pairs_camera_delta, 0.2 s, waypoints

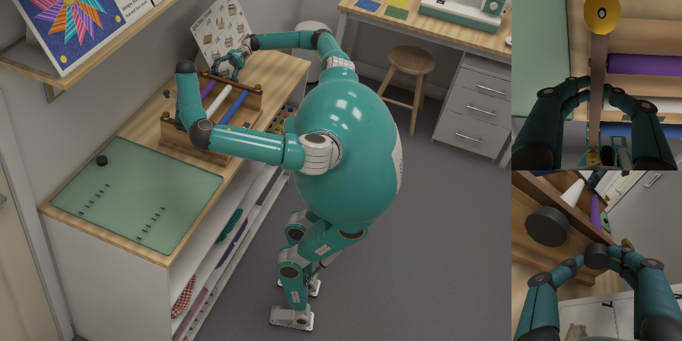R -149 -387 2235, -60 68 -43, -59 -74 -34, 31, tips 0 -25 145, 12 22 146, -12 23 147. L -252 -163 1970, -8 71 70, 38 -62 68, 12, tips 0 15 144, 12 -14 146, -12 -14 146. Base. Camera 1403, 8 -71 -70

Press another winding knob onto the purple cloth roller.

R: position x=-1 y=+1 z=-1 rotation rx=+0.1 ry=+0.0 rz=+0.0 grip=-15 thumb thumb_x=+0 thumb_y=+20 thumb_z=-7 index index_x=+0 index_y=-15 index_z=-5 middle middle_x=+0 middle_y=-16 middle_z=-6 | L: position x=+0 y=-1 z=+0 rotation rx=+0.3 ry=+0.1 rz=-0.1 grip=-12 thumb thumb_x=+0 thumb_y=-22 thumb_z=-11 index index_x=+0 index_y=+20 index_z=-9 middle middle_x=+0 middle_y=+19 middle_z=-8
